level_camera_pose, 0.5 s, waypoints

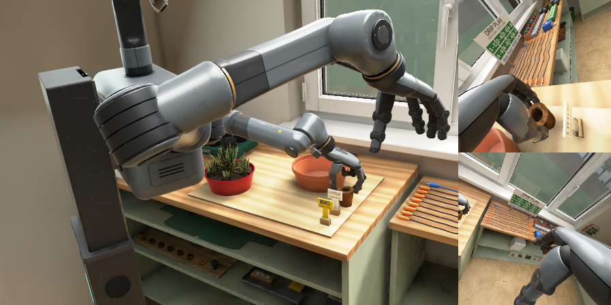R 272 316 745, 0 100 0, 90 0 44, 96, tips 17 -13 122, 29 106 123, 6 107 125, -18 107 121. L 285 656 1199, -1 100 -1, -100 -1 1, 44, tips 17 -12 124, 26 -72 125, 6 -72 125, -13 -40 67. Base. Camera 1520, -4 39 92, 99 10 0
R568579436500600500590500544096t500500500i500500500m500500500r500500500 L571664550499600499400499501044t500500500i500500500m500500500r500500500 B500500500

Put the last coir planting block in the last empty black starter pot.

L571658550499600499400500501026t501487499i499503500m500507498r500500496
